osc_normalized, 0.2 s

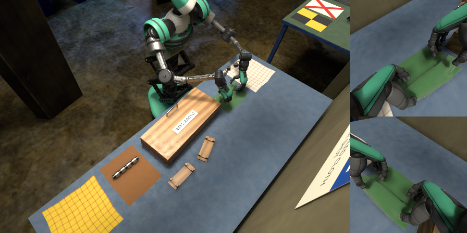R 582 -79 890, -34 20 -92, 93 20 -30, 45, tips 15 17 125, 21 77 125, 4 78 126, -12 78 122, -27 79 109. L 573 57 870, -38 -23 -90, -92 16 35, 47, tips 15 -16 125, 21 -77 126, 4 -79 126, -14 -86 123, -28 -79 110. Base. Camera 1041 -1036 2069, -39 41 -82, 70 71 2

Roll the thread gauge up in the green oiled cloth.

[0.061, -0.072, 0.110, -0.048, -0.112, 0.069, 0.04, 0.000, 0.000, 0.000, 0.000, 0.000, 0.000, 0.000, 0.000, 0.000, 0.000, 0.000, 0.000, 0.000, 0.000, 0.000, -0.007, -0.002, 0.053, 0.011, -0.060, 0.001, 0.04, 0.000, 0.000, 0.000, 0.000, 0.000, 0.000, 0.000, 0.000, 0.000, -0.002, 0.011, -0.004, 0.000, 0.000, 0.000, 0.000, 0.000, 0.000]
